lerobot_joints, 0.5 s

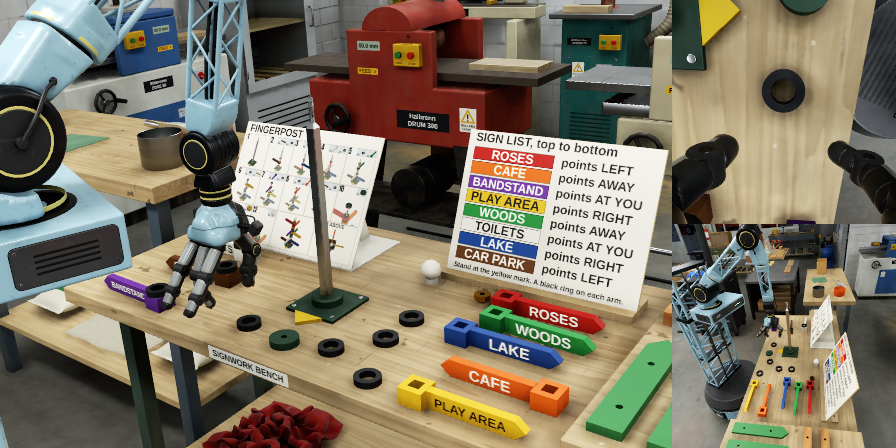R joints -12 46 18 136 -93 13 -82, 429 201 74, 0 0 -100, -94 -34 0, 79, tips 0 -52 176, 30 123 158, 0 50 178, -30 124 157. Torso joints 585. Base. Camera -79 -1100 711, 47 81 -36, 85 -53 -7
{"j1.pos": -11.6, "j2.pos": 46.3, "j3.pos": 18.2, "j4.pos": 136.0, "j5.pos": -93.4, "j6.pos": 13.2, "j7.pos": -81.8, "grip.pos": 52, "thumb_x.pos": 0.0, "thumb_y.pos": -52.3, "thumb_z.pos": 175.9, "index_x.pos": 30.3, "index_y.pos": 123.5, "index_z.pos": 158.2, "middle_x.pos": 0.0, "middle_y.pos": 49.8, "middle_z.pos": 178.3, "ring_x.pos": -30.3, "ring_y.pos": 123.9, "ring_z.pos": 157.3, "t1.pos": 585.1, "forward.pos": 0.0, "left.pos": 0.0, "turn_left.pos": 0.0}

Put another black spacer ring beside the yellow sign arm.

{"j1.pos": -6.1, "j2.pos": 51.0, "j3.pos": 17.7, "j4.pos": 134.7, "j5.pos": -107.3, "j6.pos": 14.7, "j7.pos": -74.3, "grip.pos": 51, "thumb_x.pos": 0.0, "thumb_y.pos": -51.8, "thumb_z.pos": 175.9, "index_x.pos": 30.3, "index_y.pos": 125.1, "index_z.pos": 157.0, "middle_x.pos": 0.0, "middle_y.pos": 49.7, "middle_z.pos": 178.4, "ring_x.pos": -30.3, "ring_y.pos": 124.2, "ring_z.pos": 157.0, "t1.pos": 585.7, "forward.pos": 0.0, "left.pos": 0.0, "turn_left.pos": 0.0}
